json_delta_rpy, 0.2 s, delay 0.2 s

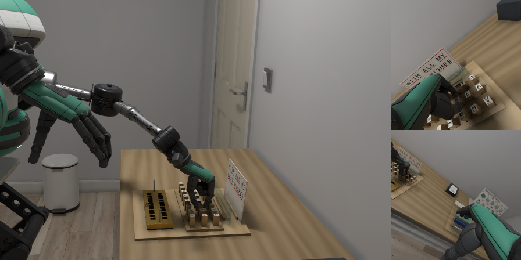R 338 -480 339, 0 0 -100, 100 0 0, 96, tips 15 -12 123, 21 106 124, 4 106 125, -13 107 122, -28 104 102. L 629 -56 51, 0 -1 -100, -100 -7 0, 2, tips 15 -34 124, 16 -59 125, 6 -44 72, -10 -40 63, -21 -39 57. Base. Camera 470 -1180 579, 11 96 -26, 99 -11 4

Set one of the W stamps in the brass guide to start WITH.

{"left": {"position": {"x": -8.7, "y": 9.2, "z": 22.4}, "grip": 0.00, "middle": {"middle_x": 0.0, "middle_y": -0.1, "middle_z": -1.7}, "ring": {"ring_x": 0.1, "ring_y": 0.0, "ring_z": -1.8}, "little": {"little_x": -0.3, "little_y": 0.0, "little_z": -1.0}}}
